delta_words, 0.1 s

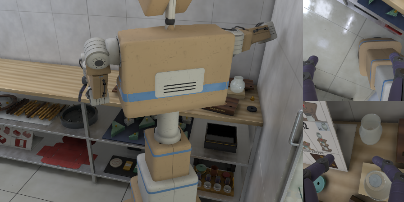R 412 700 1616, -13 78 61, 97 24 -10, 70, tips 0 -44 146, 0 43 147. L -338 736 1337, 0 100 0, 97 0 26, 126, tips 0 75 146, 0 -74 147. Base. Camera 838, 0 49 87, 100 0 0

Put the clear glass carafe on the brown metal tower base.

R right 37 down 3 away 33 tipaway 6 ccw 13 tipright 8 open 1i500500500 L right 0 tipaway 0 B500500500
